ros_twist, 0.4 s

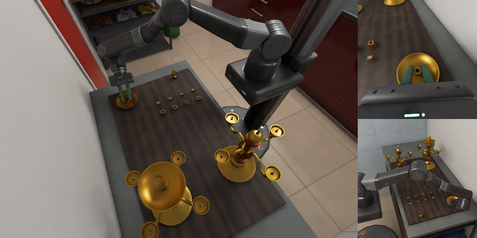R 729 -160 899, 14 73 -66, 98 -19 0, 24. Base. Camera 686 476 1581, -18 -51 -84, -92 40 -4

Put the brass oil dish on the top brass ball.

twist: {linear: {x: -0.014, y: 0.018, z: 0.060}, angular: {x: 0.01, y: 0.00, z: 0.02}}
gripper: {position: 0.000}
cmd_vel: {linear: {x: 0.000, y: 0.000}, angular: {z: 0.000}}
